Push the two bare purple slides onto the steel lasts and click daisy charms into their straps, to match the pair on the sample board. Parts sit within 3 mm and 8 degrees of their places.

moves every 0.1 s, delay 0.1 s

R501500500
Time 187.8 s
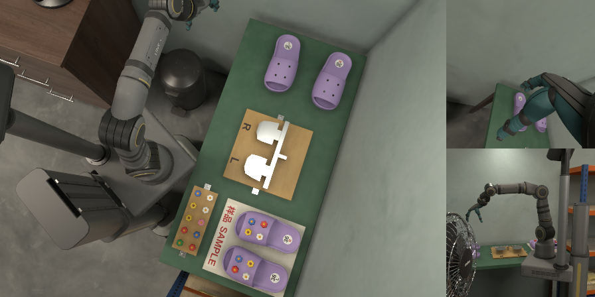C581 R482722385500600500574500567081t513490603i518589604m503590605e442678291

Rt500499500i500502500
Rt500493497i500508496m500505498
Rt500486493i500516491m500512493
Rt499483489i500521487m500515491
Rt500485488i500515489m500514490
Ri500511491m500510492
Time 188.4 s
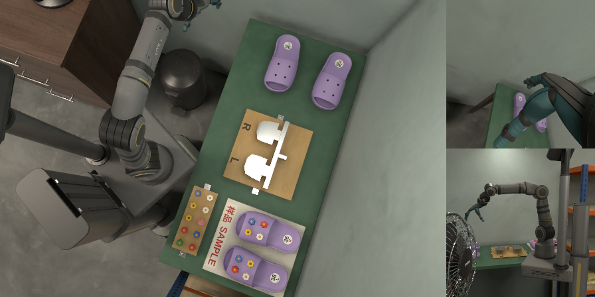C581 R482722385500600500574500567081t512475596i518603597m503602598e442678291

Ri500506493m500507494
Ri500502496
Ri500500499
R501497499
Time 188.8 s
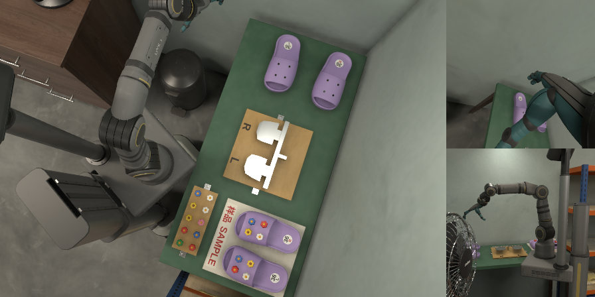C581 R482722385500600500574500567081t513469589i518610589m503610591e442678291

R501490499e500491500
R501482499e500482500
R501479500e500477500
R501483500e500481500
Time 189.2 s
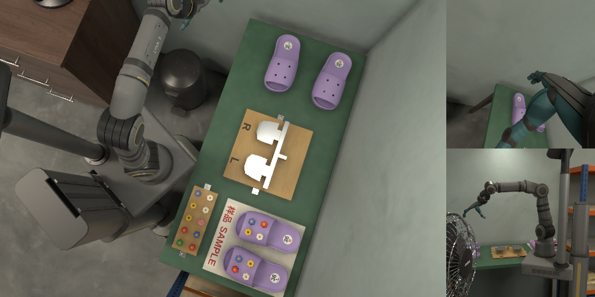C581 R482718385500600500574500567081t513469589i518610590m503611591e442676291

hold
hold
hold
hold
B507499492
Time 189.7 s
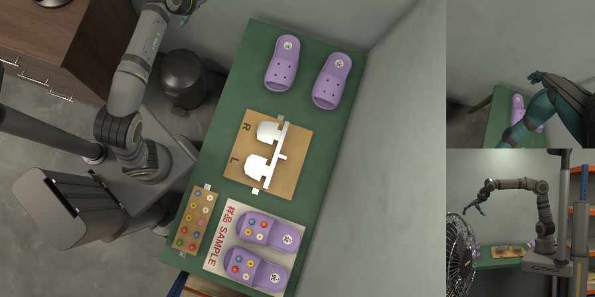C581 R482714385500600500574500567081t513469589i518610590m503611591e442671291

B521497476
B537494459
B547491448
B550490445
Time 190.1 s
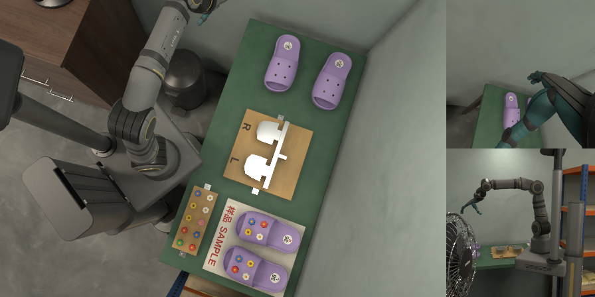C581 R500714386500600500579500561081t513469589i518610590m503611591e450671294

B545492449
B534495462
B518498480
B511503493
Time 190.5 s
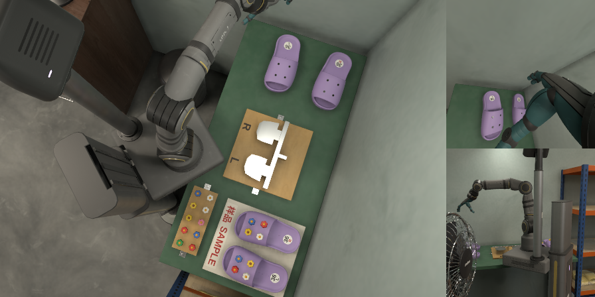C581 R530715385500600500587500550081t513469589i518610590m503611591e469671300

B516513496
B528523494
B536528491
B535528491
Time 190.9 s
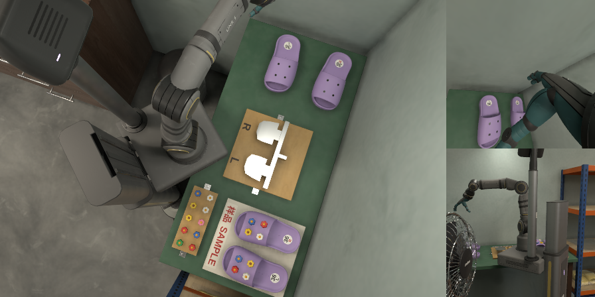C581 R535714393500600500587500548081t513469589i518610590m503611591e474671307

B527522493
B514511497
hold
hold
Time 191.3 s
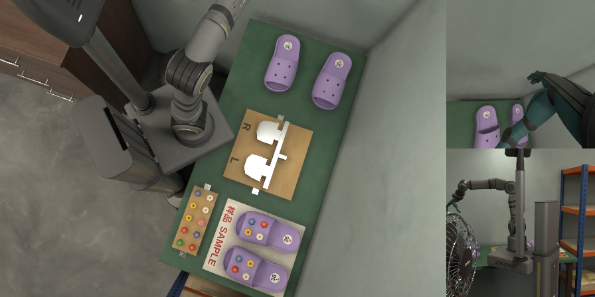C581 R542715403500600499588500547081t513469589i518610590m503611591e480671320

hold
hold
hold
hold
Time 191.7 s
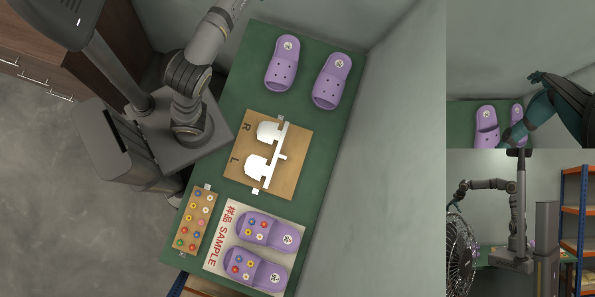C581 R541714402500600500588500547081t513469589i518610590m503611591e480671320

R507506496500503500500t500501502i500498502m500498502
R515514492500506500500t500502502i500498501m500499501
R527525486500511500500t500508506i500494504m500496502
R534533482500514500500t500503502i500498501m500499500
R540539479500516500500t500508505i500494504m500496502
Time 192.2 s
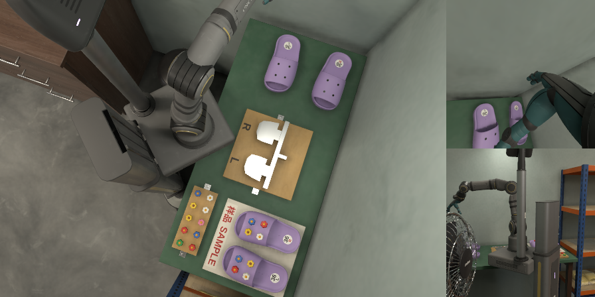C581 R545718400500600500591500542081t512471591i518607592m503609592e482671320

R542542478500517500500t500498499i500501500m500499501
R544543478501518500500t500502501i500497502m500498501
R544544478500518500500t500509505i500493504m500495502
R544544477500518500500t500497498i500501499m500501500
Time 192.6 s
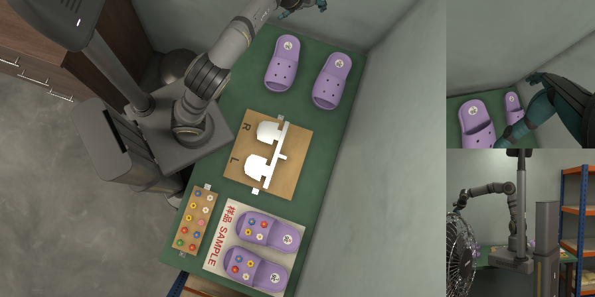C581 R559732393500600500597500523081t513475594i518605594m503606594e491674320

R543545477500518500500
R543545477499518499500t500493496
R542545478498518500500m500501500
R543545478498518500500
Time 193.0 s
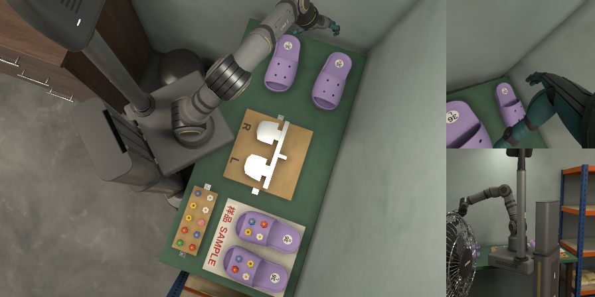C581 R574748385499600500600501501081t512473593i518605593m503607594e503679322

R542545478498517500500i500501500e536528510
R542545478498517499500e535531510
R542545478498517500500
R540543479498517500500
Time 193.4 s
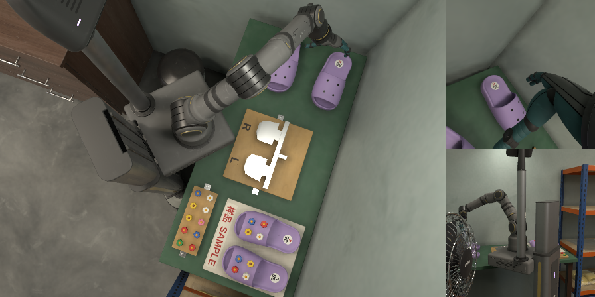C581 R588763378498600497598501480081t512473593i518606593m503607594e516688325

R537540481498515500500
R530532484498512499500
R522524489499509499500
R513513493
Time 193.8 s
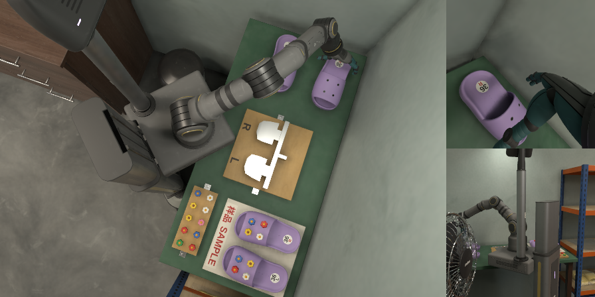C581 R601777371497600495593501463081t512473593i518606593m503607594e525700330

R506506497
R501501499500501500500
hold
hold
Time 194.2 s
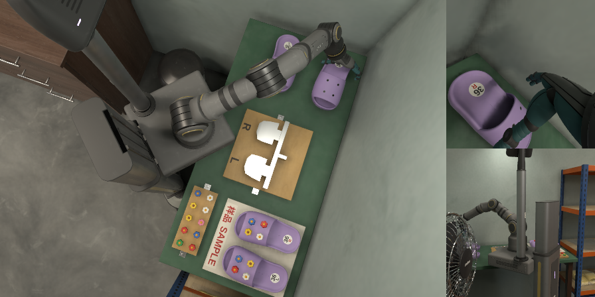C581 R604781369497600495591500459081t512473593i518606593m503607594e527704331

hold
hold
hold
R501499499
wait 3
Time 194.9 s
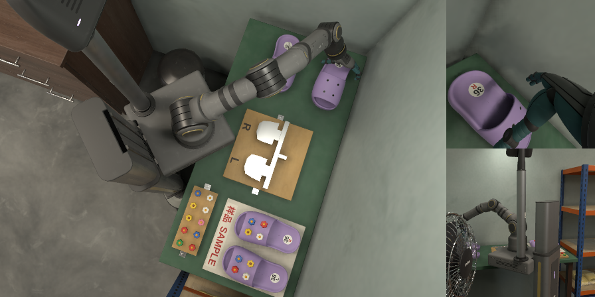C581 R604781369497600495591500458081t512473593i518606593m503607594e527704331

R502506505
R504514509500499499500
R504525509
R503532506
R501536502
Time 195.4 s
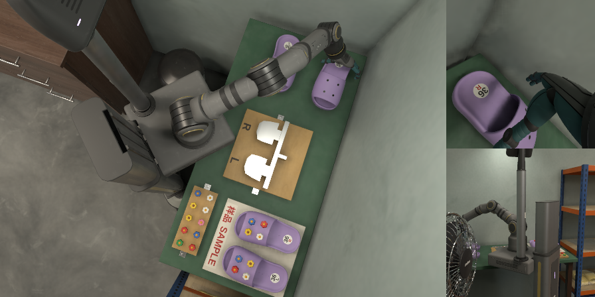C581 R605785372498600494591500459081t512473593i518606593m503607594e528707333

R500536501
R500532500500500500500
R500526500e506517502
R500516499
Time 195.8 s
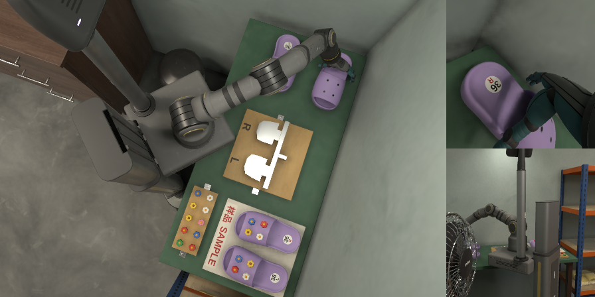C581 R606797372498600494591500459081t512473593i518606593m503607594e530714336

R500508499
hold
hold
hold
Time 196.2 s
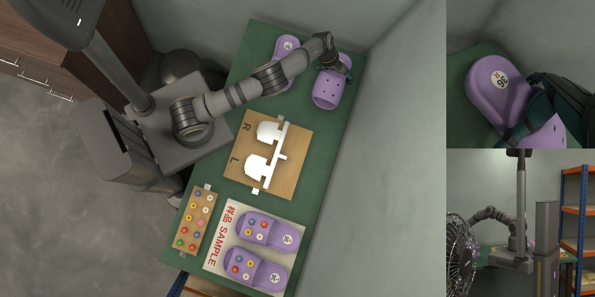C581 R606801372498600494591500459081t512473593i518606593m503607594e531716336

Rt500505503i500494504m500494504
hold
Ri500494504
Ri500495504m500495504
Rt500501501i500496503m500495503
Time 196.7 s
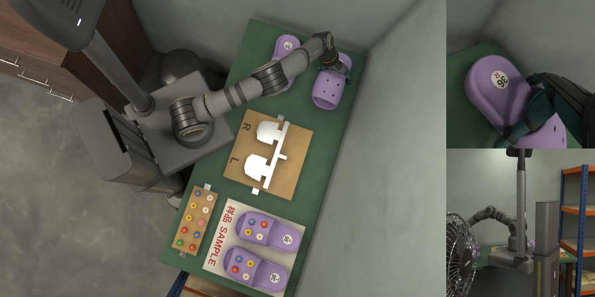C581 R606801372498600494591500459081t512477595i518601597m503602598e531716336

Ri500497502m500495503
Rt500496497i500500499m500494503
Rt500502501i500494502m500498500
Rt501512506i500488505m500495501
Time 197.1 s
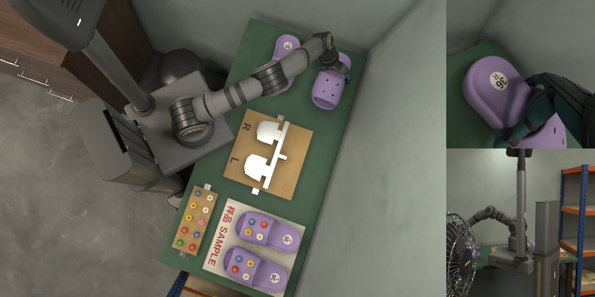C581 R606801372498600494591500459081t512477596i518598599m503597601e531716336

Rt501524509i500481506m500492501
Rt501526508i499481505m500491502
Rt501526507i499479505m500488503
Rt501527506i499480505
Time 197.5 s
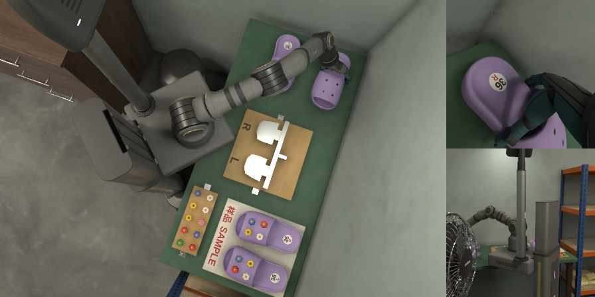C581 R606801372498600494591500459081t513483599i518592601m503593602e531716336

Rt501527505i500480504m500489502
Rt501527504i500480504m500489502
Rt500527504i499479505m500489502
Rt500531504i499475505m500483502
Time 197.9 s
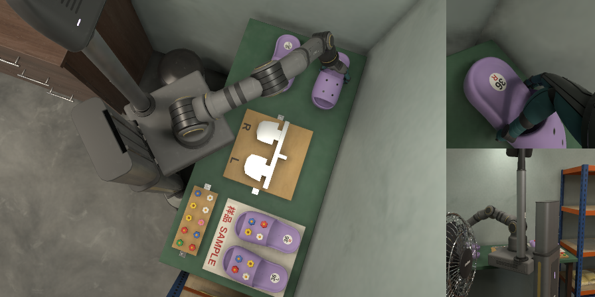C581 R606801372498600494591500459081t513488602i518588603m503589603e531716336

Rt500532503i499474503
hold
hold
hold
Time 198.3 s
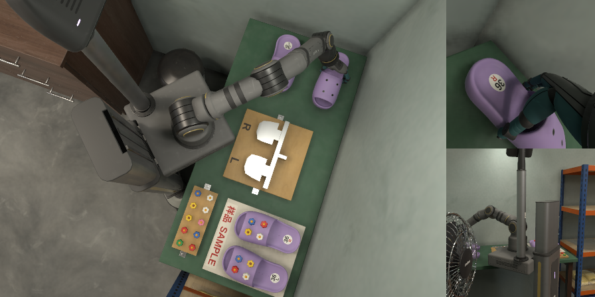C581 R606800372499600494591499459079t512491603i517582606m503583605e531716336

hold
Rt501529501i500481501m501491500
Rt501531502i500479500m501485499
Rt501534501i500475498
